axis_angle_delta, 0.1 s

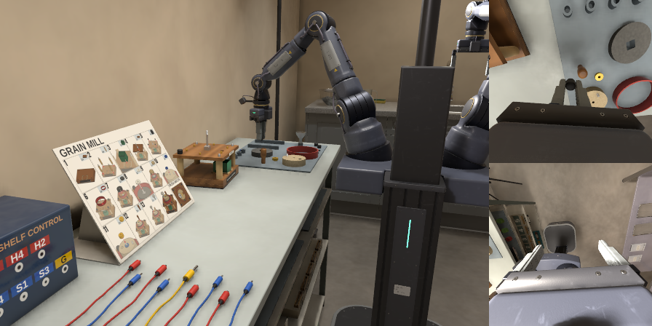R 403 -189 399, 0 0 -100, 0 -100 0, 110. L 170 588 133, 0 0 -100, 98 -21 0, 19. Base. Camera -1413 76 474, 90 33 -27, 35 -94 0

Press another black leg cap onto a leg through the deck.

right position: 0.0 0.0 0.0; rotation: -0.48 -0.86 -0.15 0.1
left position: -5.1 0.9 0.7; rotation: -0.08 0.12 -0.99 0.5; gripper: 0.9
base: 0.0 0.0 0.0
